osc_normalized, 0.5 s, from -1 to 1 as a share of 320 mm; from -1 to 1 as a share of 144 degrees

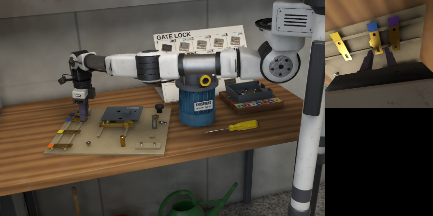R 949 31 38, 7 2 -100, 40 -92 1, 34. Base. Camera 10 1050 663, 46 -79 -41, -88 -48 -5

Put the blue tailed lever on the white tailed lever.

[0.000, -0.001, -0.027, 0.000, 0.000, 0.003, 1.00, 0.000, 0.000, 0.000]
